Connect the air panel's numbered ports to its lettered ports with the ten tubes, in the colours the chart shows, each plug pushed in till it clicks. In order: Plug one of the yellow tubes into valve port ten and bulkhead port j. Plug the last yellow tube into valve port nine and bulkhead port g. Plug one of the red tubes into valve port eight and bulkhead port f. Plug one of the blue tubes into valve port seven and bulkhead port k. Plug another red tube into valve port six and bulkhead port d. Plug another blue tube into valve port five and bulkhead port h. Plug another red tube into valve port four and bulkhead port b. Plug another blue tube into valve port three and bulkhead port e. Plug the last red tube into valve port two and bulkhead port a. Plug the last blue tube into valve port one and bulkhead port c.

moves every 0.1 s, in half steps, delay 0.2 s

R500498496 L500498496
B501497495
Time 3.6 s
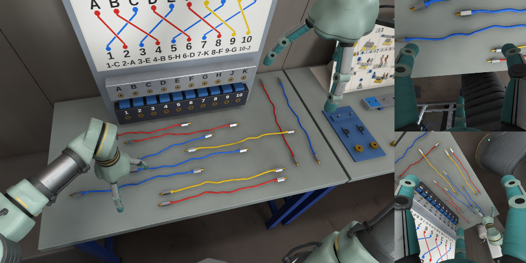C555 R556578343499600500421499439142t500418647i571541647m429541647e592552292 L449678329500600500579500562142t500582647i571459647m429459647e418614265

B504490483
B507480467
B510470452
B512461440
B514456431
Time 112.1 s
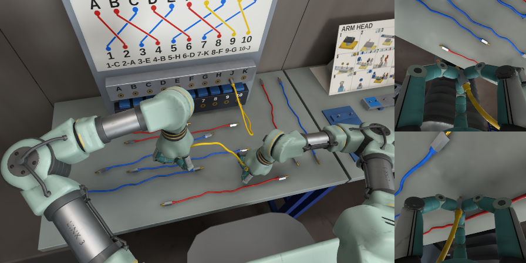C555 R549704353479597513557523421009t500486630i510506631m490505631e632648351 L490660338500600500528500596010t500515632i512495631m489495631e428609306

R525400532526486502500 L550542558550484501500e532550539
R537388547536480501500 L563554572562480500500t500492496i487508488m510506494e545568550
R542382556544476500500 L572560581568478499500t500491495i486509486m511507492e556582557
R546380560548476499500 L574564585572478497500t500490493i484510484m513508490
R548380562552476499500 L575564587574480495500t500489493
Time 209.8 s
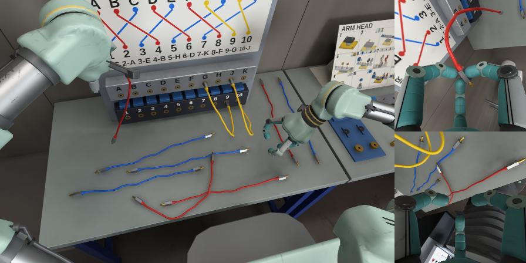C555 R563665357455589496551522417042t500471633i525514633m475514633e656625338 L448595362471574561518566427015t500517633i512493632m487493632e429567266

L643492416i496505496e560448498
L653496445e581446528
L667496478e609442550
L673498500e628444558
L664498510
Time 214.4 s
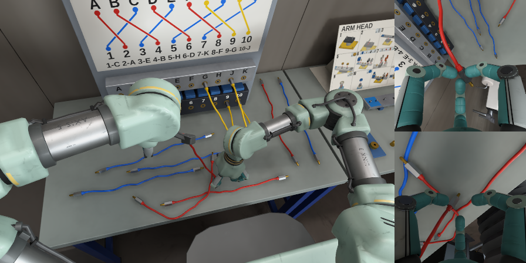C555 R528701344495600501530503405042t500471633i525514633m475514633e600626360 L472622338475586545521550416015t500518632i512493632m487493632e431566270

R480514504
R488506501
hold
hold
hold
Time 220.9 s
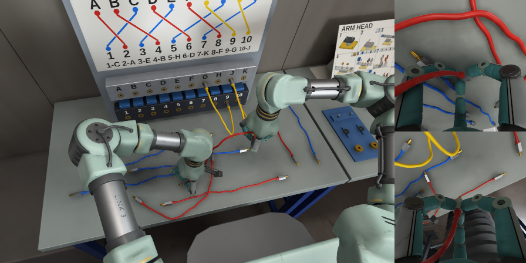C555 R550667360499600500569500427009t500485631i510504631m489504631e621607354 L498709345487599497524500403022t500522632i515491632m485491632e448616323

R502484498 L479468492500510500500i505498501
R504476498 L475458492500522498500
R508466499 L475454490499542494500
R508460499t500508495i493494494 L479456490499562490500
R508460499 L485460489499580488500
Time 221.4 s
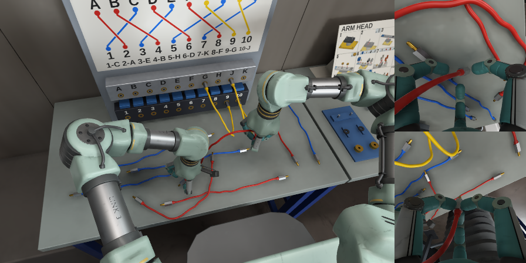C555 R551665360499600499569500427009t500485631i510504631m489504631e621606354 L494705344487599498519500402041t500529633i525486632m476486632e445613320

R506466499 L487464491501592486500
R506476499 L489468491501598486500
R504482500 L491468493503602488500e446536463
L493470493507604489500e452536464
L493470493509604489500e452538462
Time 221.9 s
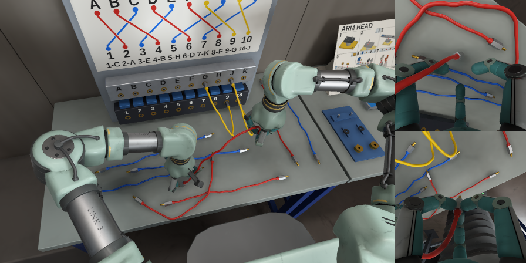C555 R552658360499600500569500428009t500485631i510503631m489504631e623601352 L491696342497600503460501408042t500529633i525486633m475486632e433614312

L491470491511602489500e460532464
Rt500509494m508492492 L491470491513602491500
L493470491517600492500
L493470493519600492500
L493470493522600494500
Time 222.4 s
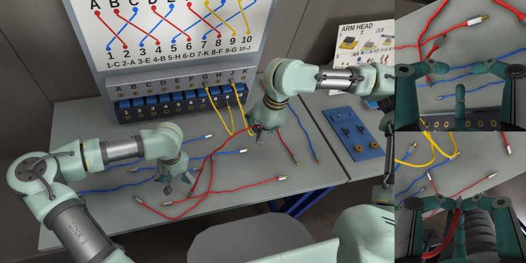C555 R552657360499600500569500427009t500485631i510503631m489504631e623600352 L489690341509599507407511464042t500529633i525486633m475486632e423621303

L493470493524600496500
L493470493528598495500
L493470493528596497500
L493472493530596497500
L493472493534596499500
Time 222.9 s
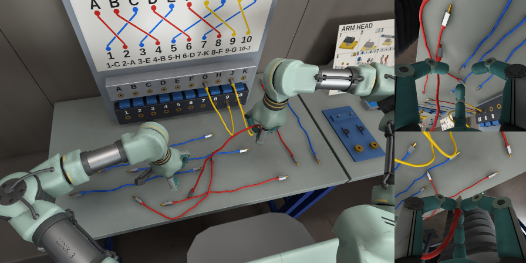C555 R552657360500600500569500427009t500485631i510504631m489504631e623601352 L488683340523596513413515547042t500529633i525486633m475486632e415628293

L493472491536594499500
L493472491538592500500
L495472492538588500500
L495472494536582501500
L497478494530568499500
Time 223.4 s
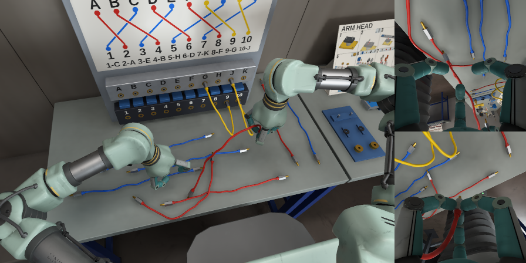C555 R552657360500600500569500427009t500485631i510504631m489504631e623601352 L486678339534593516460498592042t500529633i525486633m475486632e411633287

L498484496522550500500
L498490496514528499500
L500494498506512499500
hold
hold
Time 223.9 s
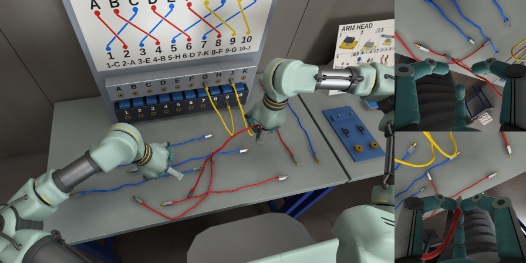C555 R552657360500600500569500427009t500485631i510504631m489504631e623601352 L486674338542589518506478597042t500529633i525486633m475486632e409637283

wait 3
R504498498
hold
Ri494494495m508491492
hold
hold
L507512493497496506500
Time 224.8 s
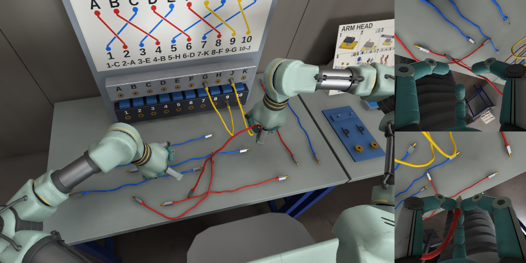C555 R553657360500600500569500427009t500485631i510504631m489504631e623601352 L486673338542589518508477597042t500529633i525486633m475486632e409637283

L517528486491490515500
L530556477482482526500
L537576470477474536500
L547594463474468545500
L549598463476466546500
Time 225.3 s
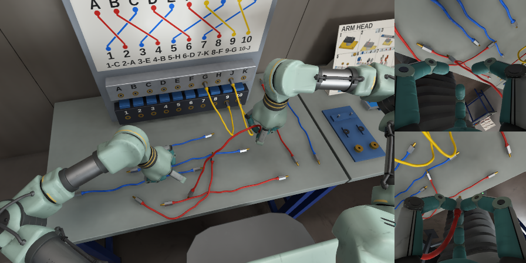C555 R553657360500600500569500427010t500485631i510504631m489503631e623601352 L488678336535592515504482598042t500529633i525486633m475486632e411637287

L549592471480470542500
R502496498 L545580484485476534500
L540560500492484523500
L535544511497490512500
L527528513498496504500
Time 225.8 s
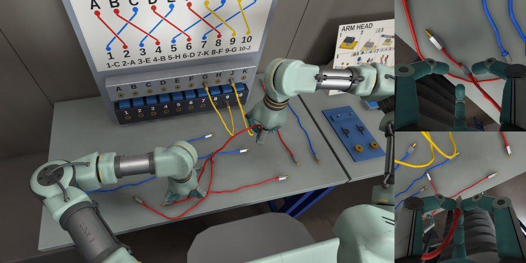C555 R553657361500600500569500427010t500485631i510504631m489503631e623601352 L498701330500600502483499599042t500529633i525486633m475486632e432636312

L519516512
L509508507
hold
hold
hold
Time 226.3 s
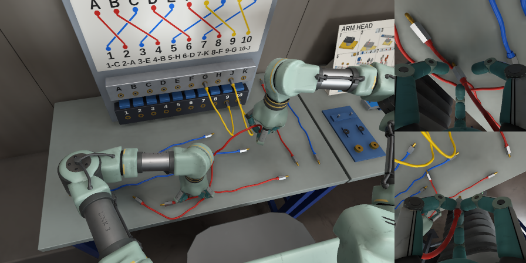C555 R553657361500600500569500427010t500485631i510504631m489503631e623600352 L502707333497600500481499598042t500529633i525486633m475486632e437639316

Lt500495500i496502500m503502500
Lt500487500i489506500m510506500
hold
Lt500490500i489506500m510506500
Rt500510493i495493495m509492492 Lt500492500i495503499m509505500
Lt500493500i495503499m504502500
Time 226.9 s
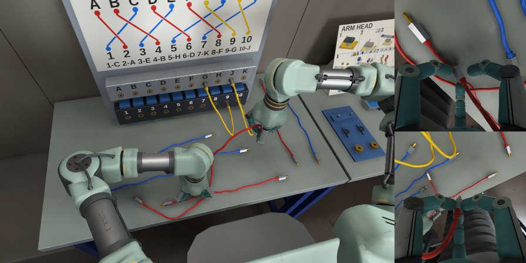C555 R553657361500600500569500427010t500485631i510504631m489503631e623601352 L502707333497600500481499598024t500519633i518490633m482490633e437639316

Lt500503500i499501500m501500500
Lt500499496i491505494m507504494
Lt500494492i485509488m514508488
Lt500488490i482510485m517510485
Ri494496495 L500496498i484509487m516509487
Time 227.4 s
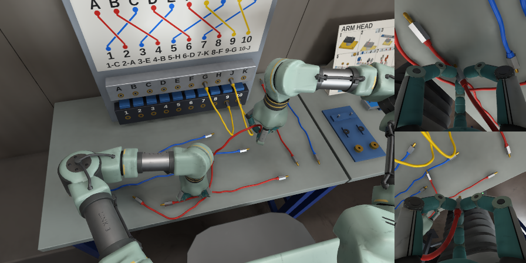C555 R553657361500600500569500427010t500485631i511502631m489504631e623601352 L502707333497600500481499598013t500515633i512493633m488493633e437639316

L500488498t500489493
L500476498
R498494500504498502500 L500460504504500502500
R497490506510496503500 L499450512510500501500e500470502
R492480517521490506500 L499446530524500502500
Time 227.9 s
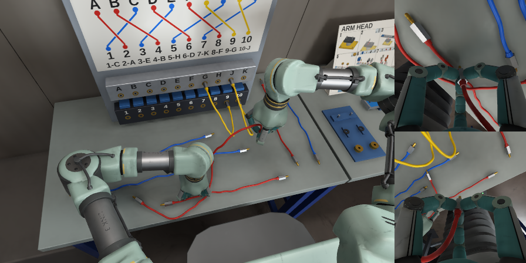C555 R553657361500600500569500427010t500485631i511502631m489504631e623601352 L502705333497600500481499598009t500514630i510495631m489494631e437638316

R487472527531484509500 L495450551541500504500
R482462540541480512500 L494458579559500506500
R479458548549476513500 L491466597571500507500
R477458556556474515500 L491470611581500508500
R478460560559474512500 L491472613583500506500e501564494
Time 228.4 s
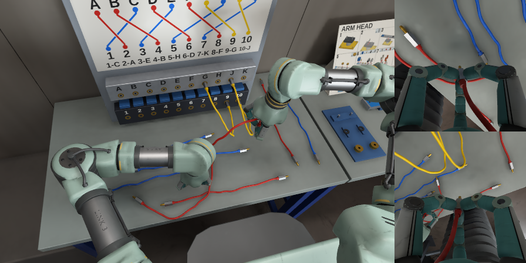C555 R551653366494598516574515435010t500485631i511502631m489504631e624601351 L501695342494597522481477595009t500514630i510495631m489494631e436631316

R480466560559476510500 L490478609583500506500
R481474558557478507500t500511492i491495494m511490490 L490486603579500505500
R483482558553480505500t500512492i489494493m512490489 L487496598575500505500
R485486556551482505500t500513490i488494491m514489486 L489504595571500505500i485509486m515510487
R489488555549484503500 L491512591567500506500
